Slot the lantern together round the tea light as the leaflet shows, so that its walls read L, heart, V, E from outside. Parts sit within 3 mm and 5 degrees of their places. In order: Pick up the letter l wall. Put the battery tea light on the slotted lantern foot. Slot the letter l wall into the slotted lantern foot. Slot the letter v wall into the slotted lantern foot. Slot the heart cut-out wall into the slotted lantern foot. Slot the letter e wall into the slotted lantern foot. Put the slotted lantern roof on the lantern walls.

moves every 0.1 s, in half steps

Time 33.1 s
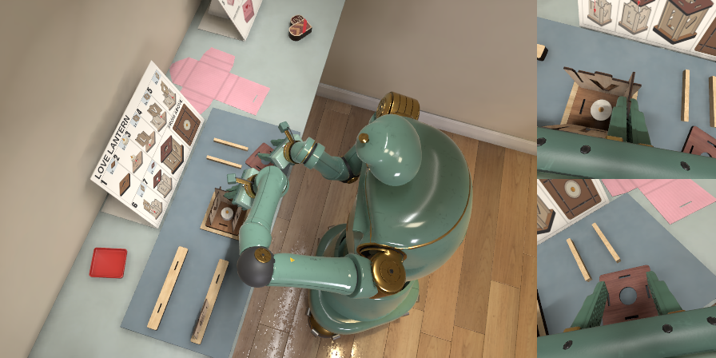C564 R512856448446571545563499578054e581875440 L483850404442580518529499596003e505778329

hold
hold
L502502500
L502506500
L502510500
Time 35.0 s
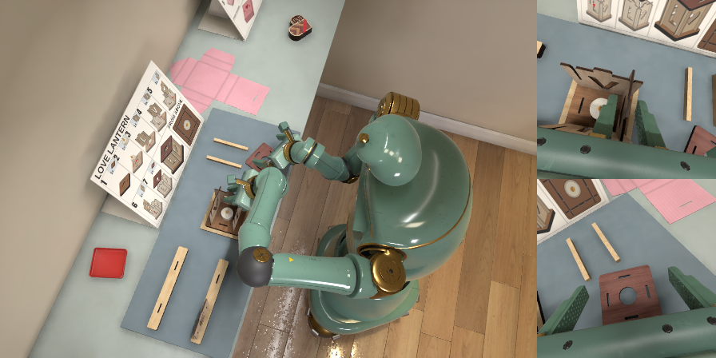C564 R512856448446571545563499578110e581875440 L484852404443580518529499596026e504779329

L506466499
L507446495e512462488
L510436492500498500500e518454489
L509434485500492500500
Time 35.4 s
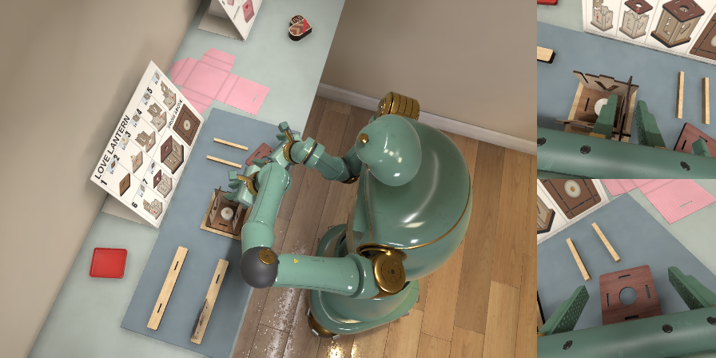C564 R512856448446571545563499578110e581875440 L485842403442580518528499596026e507772327

L505436472500486500500
L497446449500476500500
L488458421500462498500
L481476399498450498500
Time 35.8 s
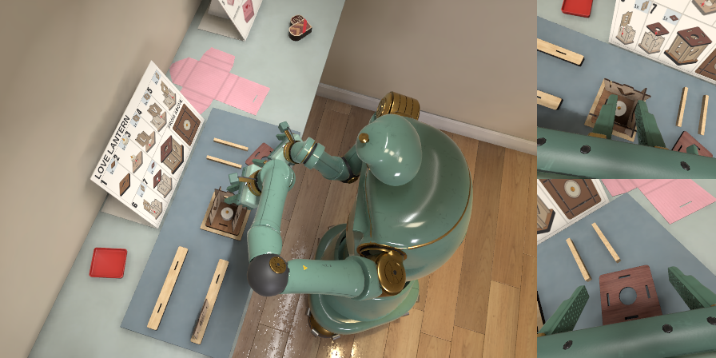C564 R512856448446571545563499578110e581875440 L484830392440580507510498600026e511765319

L476494382498442500500
L473504375498436500500
L472508371498434500500
L474508371498434500500e516500456
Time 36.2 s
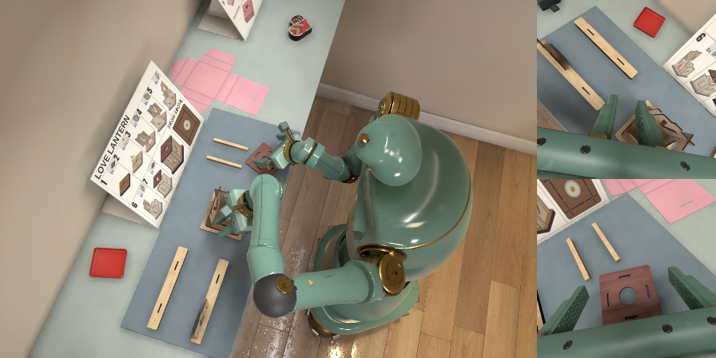C564 R512856448446571545563499578110e581875440 L479830366444581479464499593026e515764308

L476508374500436500500e518500454
L478506374500436500500
L478506374498434500500
L479512376498436500500
